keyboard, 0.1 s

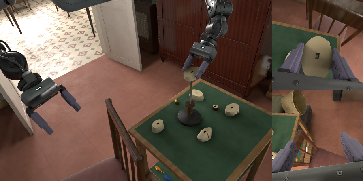R -268 430 424, 59 68 -43, -59 0 -81, 94. L 172 532 731, -57 64 -52, -67 0 74, 57. Base. Camera 820, -8 63 77, 99 12 0

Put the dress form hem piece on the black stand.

L> f10 x13
